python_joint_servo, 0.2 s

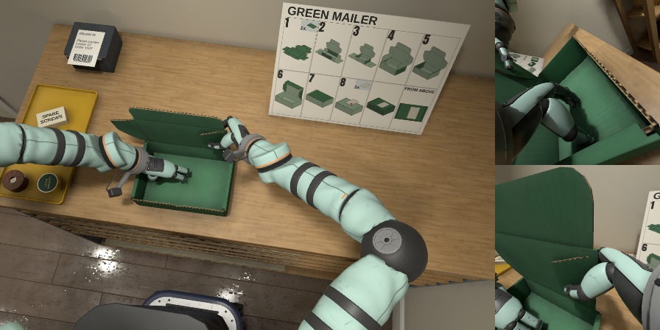R joints 95 58 -107 97 26 -4 138, 567 -69 139, -7 75 -66, 100 10 0, 4, tips 13 22 104, 17 38 103, 4 39 101. L joints 108 34 -134 90 21 14 71, 487 39 14, 1 0 -100, -20 98 0, 58, tips 9 -4 104, 18 -74 105, 3 -74 105. Torso joints 259. Base. Camera 214 -200 950, 34 5 -94, 14 -99 0
right.servo_j([1.662, 1.017, -1.862, 1.692, 0.446, -0.063, 2.405])
right.gripper.move(0.004)
right.move_thumb(0.013, 0.022, 0.104)
right.move_index(0.017, 0.038, 0.103)
right.move_middle(0.004, 0.039, 0.101)
left.servo_j([1.887, 0.585, -2.331, 1.573, 0.374, 0.251, 1.235])
left.gripper.move(0.058)
left.move_thumb(0.009, -0.004, 0.104)
left.move_index(0.018, -0.074, 0.105)
left.move_middle(0.003, -0.074, 0.105)
torso.move(0.259)
base.move(0.000, 0.000, 0.000)

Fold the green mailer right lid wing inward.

right.servo_j([1.668, 1.017, -1.869, 1.688, 0.448, -0.056, 2.406])
right.gripper.move(0.000)
right.move_thumb(0.015, 0.051, 0.091)
right.move_index(0.013, 0.011, 0.085)
right.move_middle(0.005, 0.024, 0.096)
left.servo_j([1.848, 0.588, -2.316, 1.557, 0.368, 0.249, 1.216])
left.move_thumb(0.012, -0.004, 0.105)
left.move_index(0.018, -0.075, 0.105)
left.move_middle(0.003, -0.076, 0.105)
